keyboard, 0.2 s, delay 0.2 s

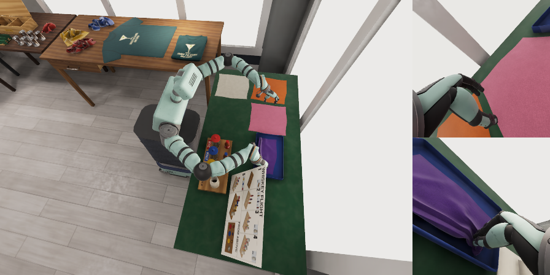R 260 1109 398, -11 99 5, 91 12 -39, 0, tips 12 34 106, 18 43 106, 3 41 106. L 392 1067 866, 5 100 -1, -98 5 21, 53, tips 12 -6 104, 18 -72 106, 3 -72 106. Base. Camera 1129, -5 87 49, 100 6 0

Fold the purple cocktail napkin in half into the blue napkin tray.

R> a2 r3 w1
